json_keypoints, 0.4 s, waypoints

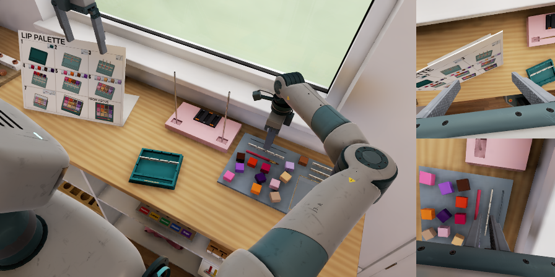R 726 -189 68, -2 0 -100, 100 0 -2, 18. L 605 458 317, 0 0 -100, 0 -100 0, 128. Base. Camera 42 -243 813, 60 26 -76, 45 -89 6
{"right": {"points": [728.1, -189.4, 188.0, 707.2, -189.2, 68.3, 745.1, -189.3, 67.7]}, "left": {"points": [605.2, 458.0, 437.1, 605.1, 384.0, 317.1, 604.9, 532.0, 317.1]}, "base": [0.0, 0.0, 0.000]}

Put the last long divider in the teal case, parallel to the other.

{"right": {"points": [734.4, -188.4, 142.6, 714.9, -188.6, 22.7, 752.8, -188.8, 22.6]}, "left": {"points": [605.1, 457.6, 437.3, 604.9, 383.7, 317.2, 604.7, 531.7, 317.4]}, "base": [0.1, 0.0, 0.000]}
